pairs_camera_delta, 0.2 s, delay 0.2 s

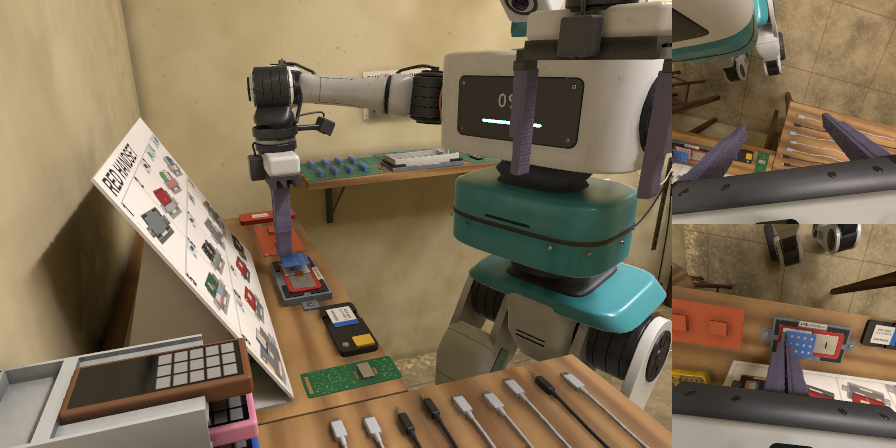R -87 39 820, 4 94 34, 27 31 -91, 1. L 264 -55 533, 4 94 34, 62 24 -74, 128. Base. Camera 358, -4 -94 -34

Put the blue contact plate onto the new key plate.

R: position x=+1 y=+8 z=+3 rotation rx=-1.5 ry=-0.4 rz=+1.2 grip=-1 | base forward=+0 left=+0 turn_left=+0.0
